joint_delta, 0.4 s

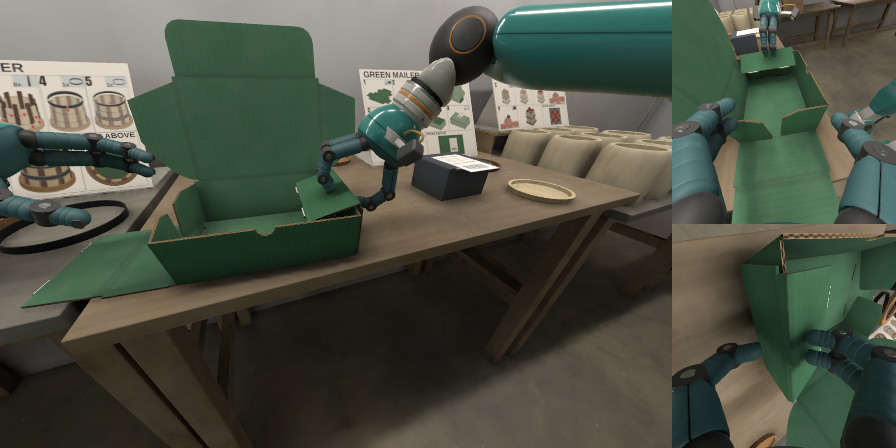R joints 62 61 -44 107 86 -60 -37, 507 -117 843, 17 57 -81, 2 81 58, 42, tips 0 -30 129, 12 29 131, -12 29 131. L joints 73 73 -70 85 161 -61 -21, 497 166 896, -8 -92 -38, -98 15 -15, 104, tips 0 61 146, 12 -60 147, -12 -60 146. Torso joints 433. Base. Head -15 31. Camera 190 -23 992, 83 -22 -52, -26 -97 0

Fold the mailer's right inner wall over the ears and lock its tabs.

R498498495496495499497497i500495500m500500500 L375458622435504462547506t500503500i500497500m500497500 B500500500 E501500
